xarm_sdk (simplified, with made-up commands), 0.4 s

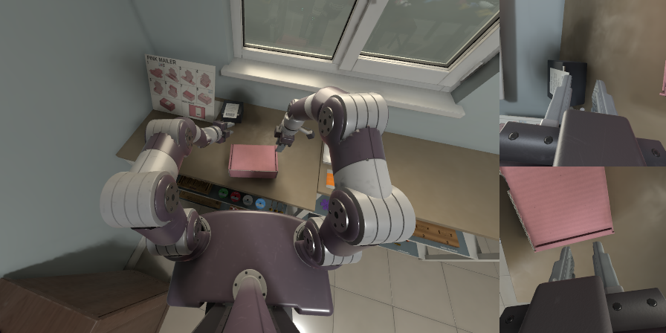R 464 -106 152, 6 14 -99, 100 -4 5, 28. L 591 131 119, 75 -39 -53, -52 15 -84, 30. Base. Camera 10 5 764, 49 2 -87, 5 -100 0
right.set_servo_cartesian([464.2, -106.5, 151.6, 176.9, -8.1, 88.1])
right.set_gripper_position(253)
left.set_servo_cartesian([591.3, 131.4, 118.9, -122.2, -5.3, -114.3])
left.set_gripper_position(273)
base.move(0.0, 0.0, 0.0)

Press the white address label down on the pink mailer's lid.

right.set_servo_cartesian([463.3, -107.3, 151.8, 176.9, -8.3, 88.1])
left.set_servo_cartesian([664.3, 165.6, 94.2, -114.9, -12.3, -119.0])
